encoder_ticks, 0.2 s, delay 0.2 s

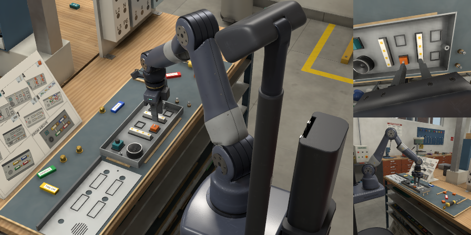R joints 30 38 91 -1 53 -39, 440 -217 69, -3 0 -100, 16 -99 -1, 35. Torso joints 542. Base. Camera -318 1062 1293, 36 -68 -64, -89 -46 -2
2385,2475,3082,2042,2651,1609,35,542,0,0,2048

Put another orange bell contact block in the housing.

2489,2543,2949,2044,2709,1144,35,542,0,0,2048
